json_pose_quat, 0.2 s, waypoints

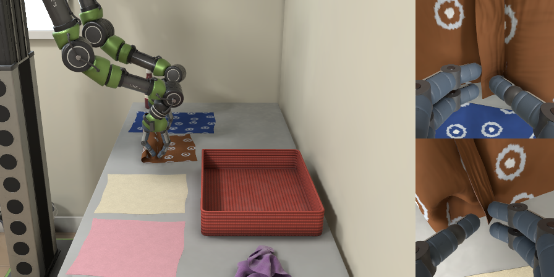R 421 -103 838, 4 0 -100, 99 -14 3, 8, tips 0 -13 145, 12 12 146, -12 12 146. L 416 131 845, 3 0 -100, -100 3 -3, 8, tips 0 13 145, 12 -12 146, -12 -12 146. Base. Camera 604 -1844 1587, 0 93 -37, 100 0 0
{"right": {"position": [0.421, -0.103, 0.838], "rotation": [0.011, 0.755, 0.656, 0.014], "gripper": 0.008, "thumb": [0.000, -0.013, 0.145], "index": [0.012, 0.012, 0.146], "middle": [-0.012, 0.012, 0.146]}, "left": {"position": [0.416, 0.131, 0.845], "rotation": [0.012, -0.695, 0.719, -0.011], "gripper": 0.008, "thumb": [0.000, 0.013, 0.145], "index": [0.012, -0.012, 0.146], "middle": [-0.012, -0.012, 0.146]}, "base": [0.000, 0.000, 0.000]}

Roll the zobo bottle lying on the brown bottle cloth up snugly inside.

{"right": {"position": [0.425, -0.103, 0.837], "rotation": [0.011, 0.755, 0.656, 0.015], "gripper": 0.022, "thumb": [0.000, -0.019, 0.145], "index": [0.012, 0.020, 0.146], "middle": [-0.012, 0.019, 0.146]}, "left": {"position": [0.419, 0.131, 0.845], "rotation": [0.012, -0.695, 0.719, -0.012], "gripper": 0.022, "thumb": [0.000, 0.021, 0.146], "index": [0.012, -0.018, 0.147], "middle": [-0.012, -0.019, 0.147]}}
